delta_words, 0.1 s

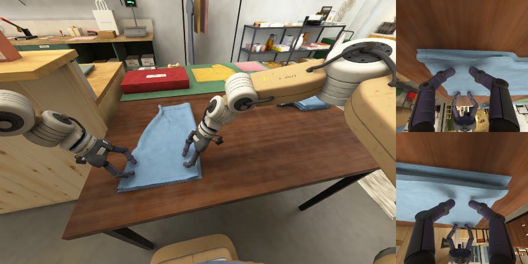R -47 419 292, -49 87 -9, 17 0 -98, 26, tips 0 -22 146, 0 21 146. L -237 419 256, 49 87 9, -18 0 98, 27, tips 0 22 146, 0 -21 147. Base. Camera 1247, 0 69 72, 100 0 0

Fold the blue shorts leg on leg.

R down 7 tipaway 0 close 1t500500500i500501500 L down 7 close 1t500500499i500499500 B500500500
